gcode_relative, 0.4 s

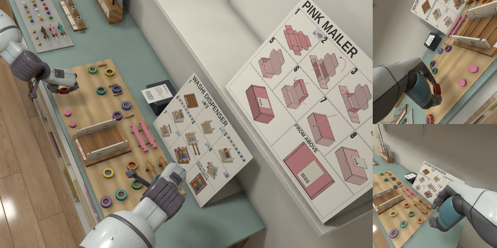R 754 -346 295, -12 29 -95, 92 40 0, 26, tips 21 35 153, 30 81 155, 6 81 155. L 652 282 98, 7 37 -93, -99 16 -1, 19, tips 22 -30 153, 23 -86 155, 9 -54 81. Base. Camera 403 -839 1388, 39 48 -79, 88 -45 16

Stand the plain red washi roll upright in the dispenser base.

T1 G91 G1 X0.0 Y0.0 Z0.0 A0.0 B0.0 C0.0 S26.3
T2 G91 G1 X12.8 Y-107.8 Z13.4 A-20.4 B3.0 C2.6 S4.2
T2 M100 (thumb) 0.0 -6.0 -1.8
T2 M100 (index) 0.7 5.6 -1.6
T2 M100 (middle) 0.0 0.0 -0.9
